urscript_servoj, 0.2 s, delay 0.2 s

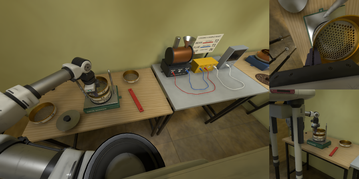R joints -77 103 93 114 80 82 53, 664 148 178, 1 0 -100, 100 0 1, 3. Torso joints 687. Base. Camera 246 -16 674, 63 -13 -77, -20 -98 0
servoj([-1.3383, 1.7928, 1.6237, 1.9976, 1.3937, 1.4285, 0.9331])
rq_move(249)
set_torso([0.687])
set_base([0.000, 0.000, 0.0000])

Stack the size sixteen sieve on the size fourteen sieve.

servoj([-1.3428, 1.7747, 1.6482, 2.0135, 1.4266, 1.4017, 0.9223])
rq_move(255)
